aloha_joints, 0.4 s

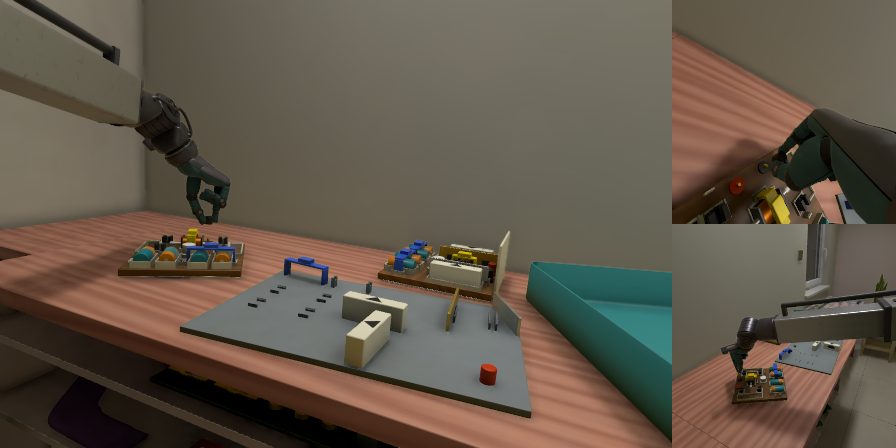R joints 5 80 266 -29 -54 52, 870 -133 76, -1 0 -100, 70 -71 0, 0, tips 16 37 122, 16 63 122, 7 33 70, -8 29 64, -17 31 57. Torso joints 703. Base. Camera -6 -466 244, 98 7 -18, 8 -99 6
[0.086, 1.401, 0.266, -0.507, -0.950, 0.908, 0.00, 0.016, 0.037, 0.122, 0.016, 0.063, 0.122, 0.007, 0.033, 0.070, -0.008, 0.029, 0.064, -0.017, 0.031, 0.057, 0.703, 0.000, 0.000, 0.000]

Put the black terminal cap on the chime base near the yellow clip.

[0.085, 1.373, 0.268, -0.517, -0.926, 0.926, 0.00, 0.017, 0.048, 0.118, 0.018, 0.051, 0.119, 0.007, 0.032, 0.070, -0.009, 0.029, 0.063, -0.016, 0.031, 0.058, 0.703, 0.000, 0.000, 0.000]
